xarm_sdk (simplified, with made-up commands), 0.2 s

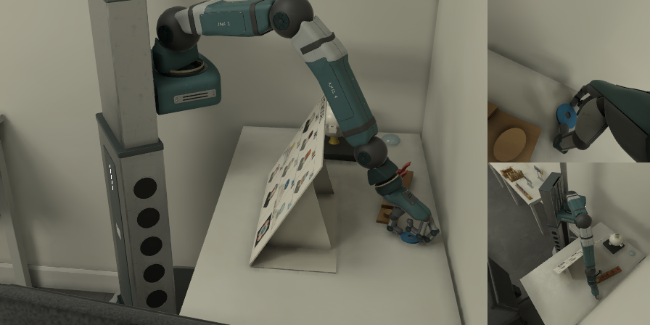R 426 -547 -2, -1 1 -100, 54 -84 -1, 25, tips 16 19 106, 17 74 107, 6 44 65. Base. Camera -426 -1558 887, 34 81 -47, 92 -40 -2
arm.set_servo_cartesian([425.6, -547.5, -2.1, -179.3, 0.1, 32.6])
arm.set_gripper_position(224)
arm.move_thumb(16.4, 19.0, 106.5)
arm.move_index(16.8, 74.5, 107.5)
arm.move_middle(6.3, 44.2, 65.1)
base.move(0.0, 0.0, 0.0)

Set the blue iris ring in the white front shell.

arm.set_servo_cartesian([425.5, -547.6, 5.9, -179.3, 0.2, 32.5])
arm.set_gripper_position(90)
arm.move_thumb(16.3, 22.6, 105.5)
arm.move_index(16.6, 71.1, 106.6)
arm.move_middle(6.3, 44.6, 64.3)
base.move(0.1, 0.0, 0.0)
